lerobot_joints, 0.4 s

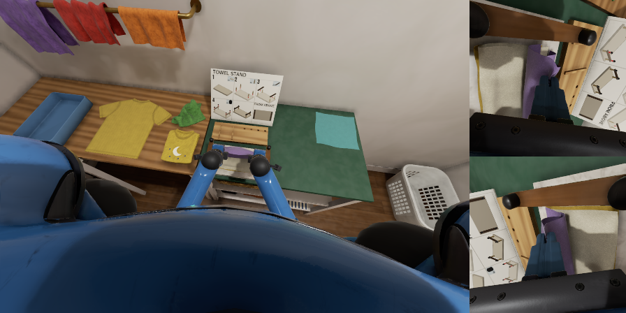R joints -34 -9 117 -21 -76 -56, 458 -56 103, 61 -1 -79, -79 1 -61, 2. L joints -19 -15 122 -12 -70 -71, 460 130 102, 61 -1 -79, 79 -1 61, 2. Torso joints 719. Base. Head 8 64. Camera 92 9 824, 43 6 -90, 14 -99 0
{"right_j1.pos": -33.6, "right_j2.pos": -9.5, "right_j3.pos": 117.0, "right_j4.pos": -20.8, "right_j5.pos": -75.9, "right_j6.pos": -56.3, "right_grip.pos": 2, "left_j1.pos": -19.1, "left_j2.pos": -15.0, "left_j3.pos": 121.6, "left_j4.pos": -11.9, "left_j5.pos": -70.5, "left_j6.pos": -71.3, "left_grip.pos": 2, "t1.pos": 719.3, "forward.pos": 0.0, "left.pos": 0.0, "turn_left.pos": 0.0, "pan.pos": 8.0, "tilt.pos": 64.1}

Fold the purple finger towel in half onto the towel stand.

{"right_j1.pos": -39.1, "right_j2.pos": -15.8, "right_j3.pos": 115.9, "right_j4.pos": -28.7, "right_j5.pos": -66.9, "right_j6.pos": -46.8, "right_grip.pos": 4, "left_j1.pos": -22.8, "left_j2.pos": -22.5, "left_j3.pos": 120.5, "left_j4.pos": -17.8, "left_j5.pos": -57.9, "left_j6.pos": -63.9, "left_grip.pos": 0, "t1.pos": 719.3, "forward.pos": 0.0, "left.pos": 0.2, "turn_left.pos": 0.0, "pan.pos": 8.0, "tilt.pos": 64.1}
